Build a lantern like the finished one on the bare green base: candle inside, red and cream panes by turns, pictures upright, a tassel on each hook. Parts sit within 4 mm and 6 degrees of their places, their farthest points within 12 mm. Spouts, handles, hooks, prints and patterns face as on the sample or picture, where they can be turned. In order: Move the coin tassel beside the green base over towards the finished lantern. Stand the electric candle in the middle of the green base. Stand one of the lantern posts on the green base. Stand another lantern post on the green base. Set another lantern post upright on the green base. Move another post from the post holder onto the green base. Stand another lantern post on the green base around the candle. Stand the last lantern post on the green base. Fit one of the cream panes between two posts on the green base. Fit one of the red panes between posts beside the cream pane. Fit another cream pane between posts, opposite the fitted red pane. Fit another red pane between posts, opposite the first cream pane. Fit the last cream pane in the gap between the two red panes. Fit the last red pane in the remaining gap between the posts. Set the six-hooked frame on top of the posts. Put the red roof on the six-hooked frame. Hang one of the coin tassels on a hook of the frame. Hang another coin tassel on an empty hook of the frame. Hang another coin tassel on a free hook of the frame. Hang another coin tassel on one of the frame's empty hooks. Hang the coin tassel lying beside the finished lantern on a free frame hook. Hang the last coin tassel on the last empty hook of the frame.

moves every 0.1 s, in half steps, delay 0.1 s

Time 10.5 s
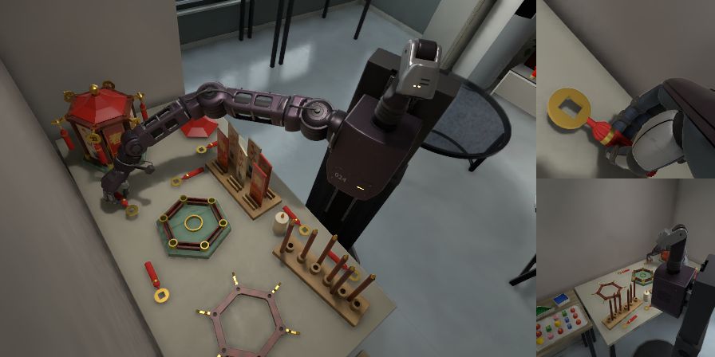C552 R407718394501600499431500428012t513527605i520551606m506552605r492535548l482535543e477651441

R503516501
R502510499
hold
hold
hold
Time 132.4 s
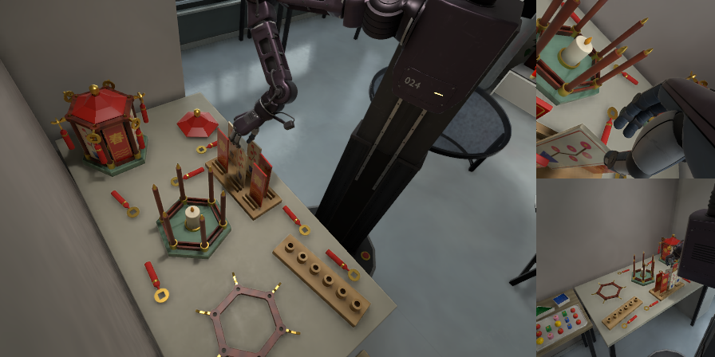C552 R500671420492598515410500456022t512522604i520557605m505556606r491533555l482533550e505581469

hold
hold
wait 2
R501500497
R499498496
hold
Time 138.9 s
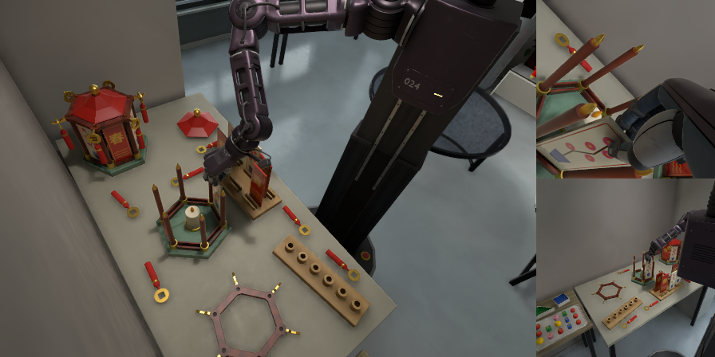C552 R483672384491598515414500448001t513531604i520545605m505544605r492535547l482535543e499588443

R502502499
R503506501
R503508501t500511496r499501499l500501500
R502510499
R502510499
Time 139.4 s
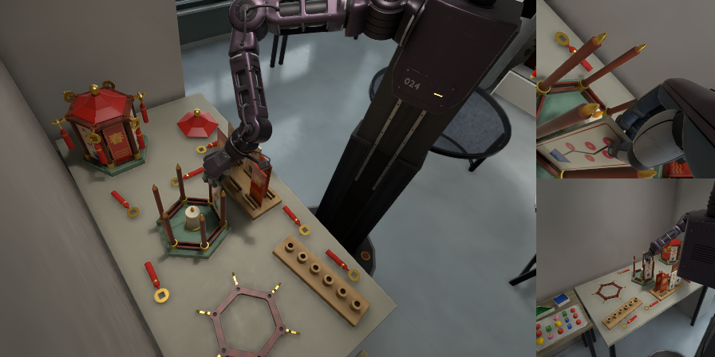C552 R483674383490598516414500448001t513531604i520545605m505544605r492535547l482535543e499589442

R502510499
R503510501
R504510502
R506510501
R504510499
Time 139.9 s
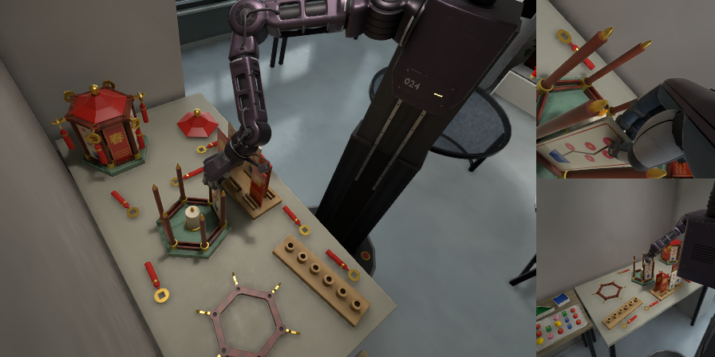C552 R483676383490598516414500448001t512531604i520545605m505544605r491536547l482536543e499590441

R504508499
R504508502
R504506502
hold
hold
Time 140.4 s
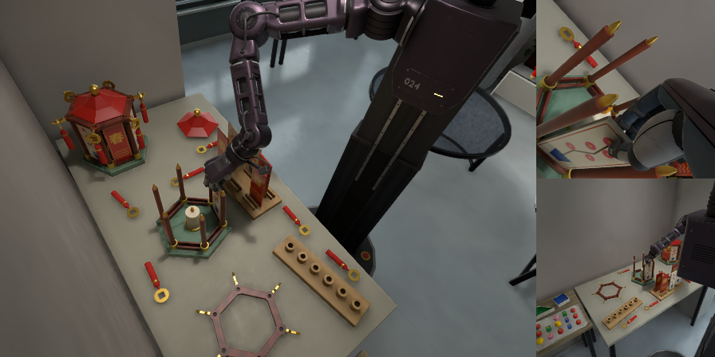C552 R483679384490598516414500448001t512531604i520545605m505544605r491536547l482536543e499592440

hold
Rt500507498i499497499m500497499
Rt500501500i500499500m500499500
Rt500498500i500502500m500502500
Rt500496500i500504500m500504500
hold
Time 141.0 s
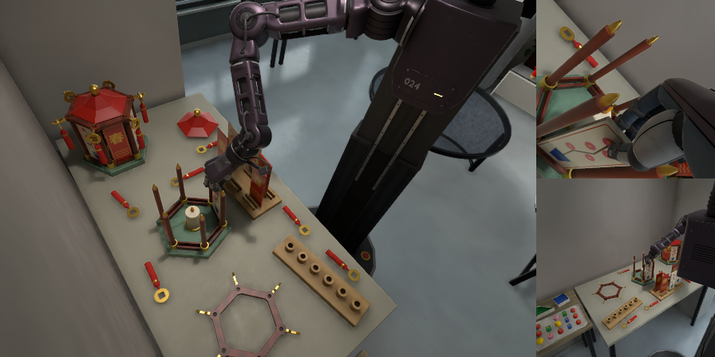C552 R483679384490598516414500448004t512529605i520546606m505546606r491536547l482536543e499592440

Ri500504500m500504500r500500501
R502500499t501500500m500503500l500500502
Rt500501500r500498505l501498504
R503498501r500499503l501498505
R503494501r500499505
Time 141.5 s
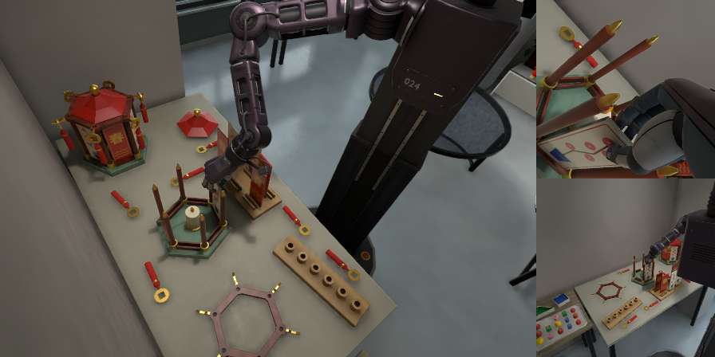C552 R483679384490598516414500448011t512527605i520551605m505551606r491535550l482534546e499592440

R503488501r500499504l500500502
R502486499r500499504
R502484499r500500502l500500501
R502486499l500499502
R503484501
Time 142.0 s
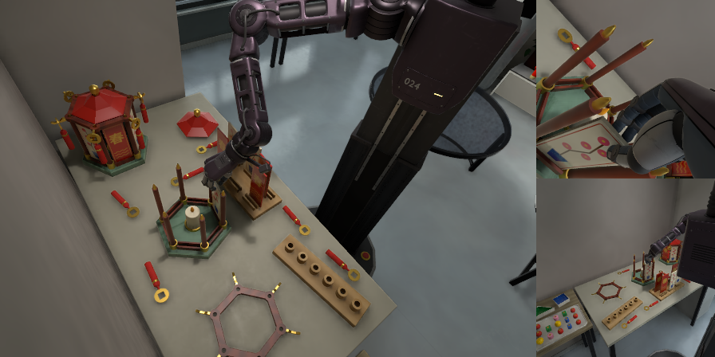C552 R483677384490598516414500448010t512528605i520551605m505551606r491534555l482534549e499591441

R503480501
R503478501
R502476499e498486504
R502480499e497484502
hold
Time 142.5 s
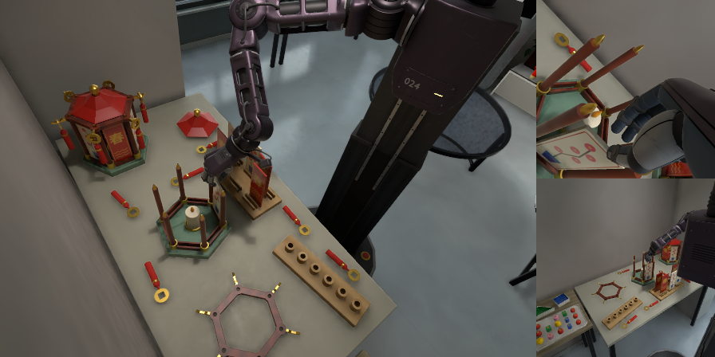C552 R483672384490598516414500448010t512528605i520551605m505551606r491534555l482533550e499588443

R503496501
R503498501
hold
hold
R498494497500498500500t500494500i500506500m500506500
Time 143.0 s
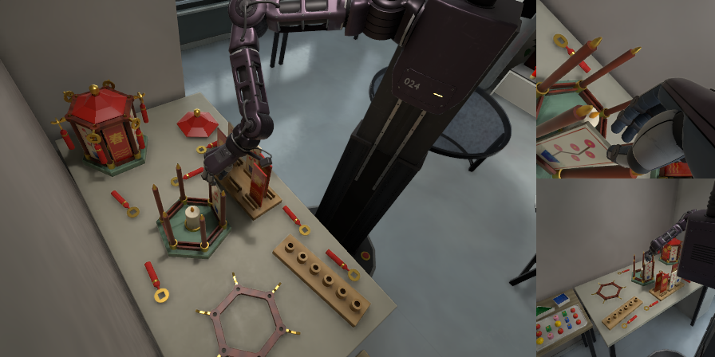C552 R483671384490598516414500448010t512528605i520551605m505551606r491534555l482533550e498587443

R494490492500496500500
R487480487500494500500
R483476485500494500500
R486476486500494500500
R491484489
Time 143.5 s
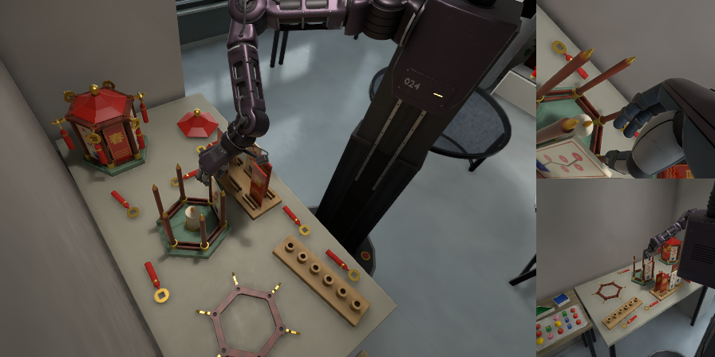C552 R480667381490598515416500445022t512522605i520557605m505557606r491534555l482533550e498585443

R496490493500498500500
hold
hold
hold
hold
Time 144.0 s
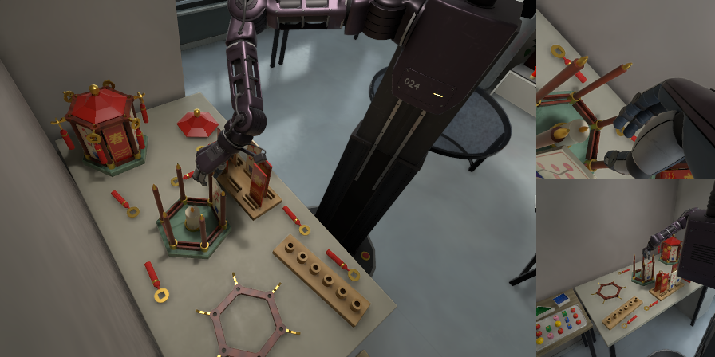C552 R479665380490598515417500444022t512522605i520557605m505557606r491534555l482533550e498584444

B494502500
B482506500
B467511500
B455515500
B447519500
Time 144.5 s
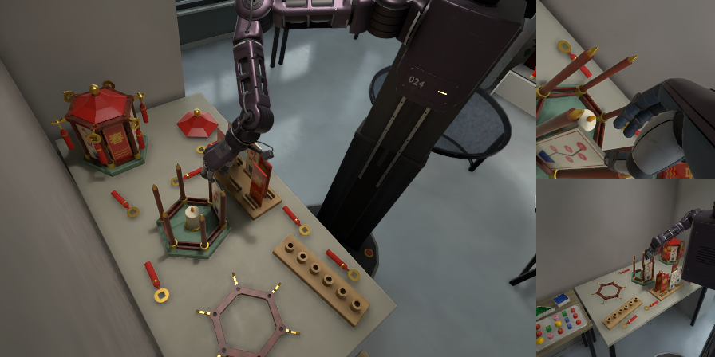C552 R486666385490598515417501444022t512522605i520557605m505557606r491534555l482533550e504584448

B443520500
B442520500
B444519500
B453516500
B463512500
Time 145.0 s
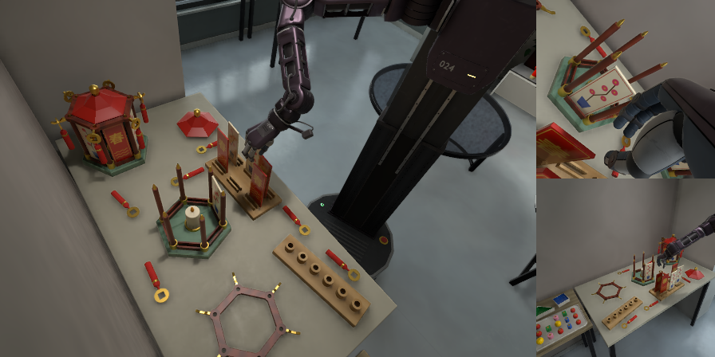C552 R512665405490598515417500444022t512522605i520557605m505557606r491534555l482533550e528585467

B476508500
B489504500
hold
hold
hold
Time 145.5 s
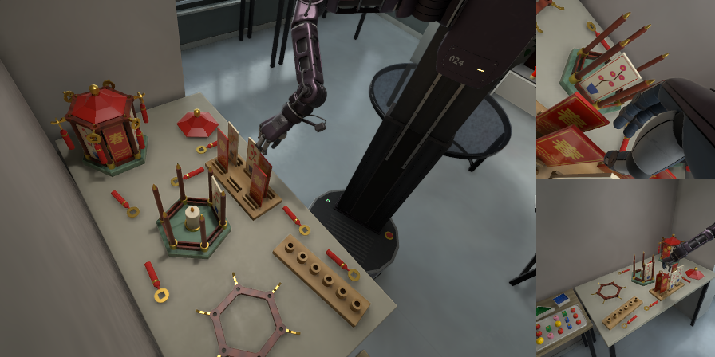C552 R518666411490598515417500444022t512522605i520557605m505557606r491534555l482533550e537585474

hold
hold
hold
hold
hold
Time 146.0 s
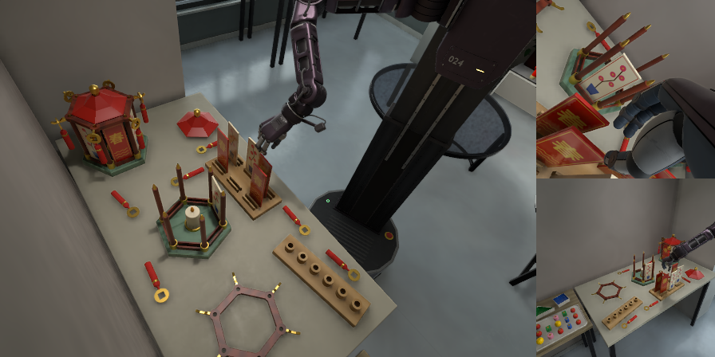C552 R519665411490598515417500444022t512522605i520557605m505557606r491534555l482533550e537584474

R501512497
R502522496
R502530496497500499500
R502530499
R502520499500500500500
